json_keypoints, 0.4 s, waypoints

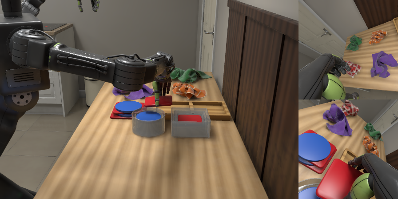R 534 -124 107, -3 3 -100, 50 87 1, 96, tips 14 -13 123, 21 102 125, 4 102 125, -12 102 121, -28 96 106. L 398 371 445, 0 0 -100, -100 0 0, 55, tips 15 -12 124, 21 -82 126, 4 -82 125, -12 -83 122, -27 -84 109. Base. Camera -47 -1216 591, 41 83 -37, 90 -44 0
{"right": {"points": [537.4, -127.6, 227.4, 504.8, -174.5, 107.0, 562.5, -73.9, 108.0], "thumb": [14.3, -13.2, 122.6], "index": [21.0, 101.8, 125.4], "middle": [4.1, 102.4, 125.4], "ring": [-12.1, 102.1, 121.5], "little": [-27.6, 96.4, 106.3]}, "left": {"points": [398.7, 371.6, 565.3, 360.9, 371.4, 445.4, 435.9, 371.4, 445.2], "thumb": [15.0, -11.8, 124.1], "index": [20.9, -81.9, 125.7], "middle": [4.1, -81.7, 125.4], "ring": [-12.4, -82.7, 121.6], "little": [-27.4, -84.4, 109.2]}, "base": [0.0, 0.0, 0.000]}

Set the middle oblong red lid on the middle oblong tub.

{"right": {"points": [593.1, -225.6, 224.7, 564.1, -267.6, 103.9, 616.6, -175.5, 105.7], "thumb": [14.2, -2.9, 125.8], "index": [20.7, 98.6, 126.6], "middle": [4.1, 101.2, 125.4], "ring": [-12.7, 99.8, 122.2]}, "left": {"points": [398.1, 371.4, 565.5, 360.5, 371.3, 445.5, 435.4, 371.3, 445.4], "thumb": [15.1, -11.6, 124.2], "index": [20.9, -82.1, 125.7], "middle": [4.1, -81.5, 125.4], "ring": [-12.4, -82.5, 121.6], "little": [-28.0, -85.0, 109.4]}, "base": [0.0, 0.7, 0.000]}
